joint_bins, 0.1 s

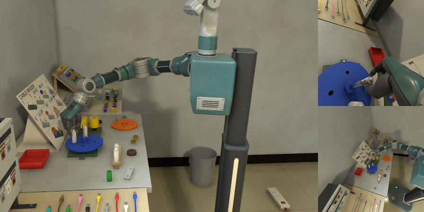R joints 79 30 -91 77 94 -45 -19, 626 -2 901, 0 1 -100, 48 88 1, 11, tips 15 27 124, 16 62 126, 6 45 63, -10 42 56, -22 42 51. Torso joints 708. Base. Camera 134 1171 1456, 8 -94 -32, -99 -10 3

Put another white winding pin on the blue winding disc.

128 128 128 128 128 128 128 62 128 124 128 128 133 128 128 128 130 128 128 130 128 128 129 128 128 128 128
